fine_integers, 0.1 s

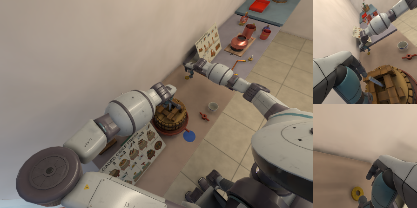R 851 -558 57, 5 -1 -100, 94 -35 5, 33, tips 23 21 138, 23 95 140, 8 54 93. L 598 -59 370, 12 6 -99, -42 91 1, 48, tips 22 -24 153, 29 -92 155, 5 -92 155. Base. Camera 244 264 1104, 44 -30 -85, -64 -77 -6
85068,-55798,5676,25533,17702,485,3309,2320,2133,13816,2349,9524,13984,849,5440,9322,59788,-5907,36968,-6528,29394,549,4822,2159,-2350,15307,2941,-9249,15502,534,-9176,15482,0,0,0

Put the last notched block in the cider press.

85142,-55797,5758,25528,17696,497,3343,2279,2070,13866,2395,9453,13929,863,5433,9389,61709,-748,36164,-7970,29227,712,4831,2175,-2328,15307,2937,-9256,15499,530,-9183,15478,4,-2,-2
